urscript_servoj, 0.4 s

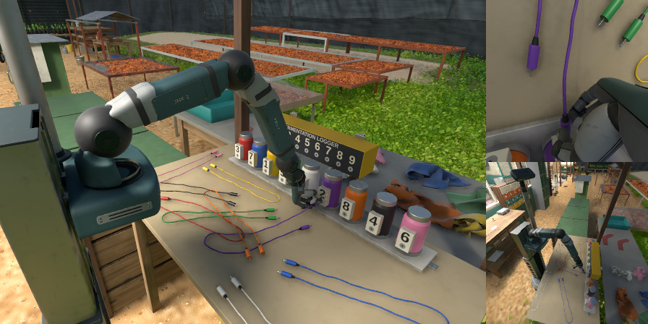R joints 2 66 88 -5 -137, 705 -55 911, 77 -44 -46, -17 55 -82, 0, tips 18 34 106, 18 59 108, 5 40 64. Torso joints 820. Base. Camera 5 -672 1540, 46 76 -46, 85 -52 0
servoj([0.0327, 1.1504, 1.5379, -0.0866, -2.3865])
rq_move(255)
set_thumb([0.018, 0.034, 0.106])
set_index([0.018, 0.059, 0.108])
set_middle([0.005, 0.040, 0.064])
set_torso([0.820])
set_base([0.000, 0.000, 0.0000])

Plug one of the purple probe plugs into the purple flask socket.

servoj([0.0314, 1.1542, 1.5269, -0.0810, -2.3856])
set_thumb([0.021, 0.056, 0.093])
set_index([0.023, 0.038, 0.093])
set_base([0.000, 0.000, 0.0005])
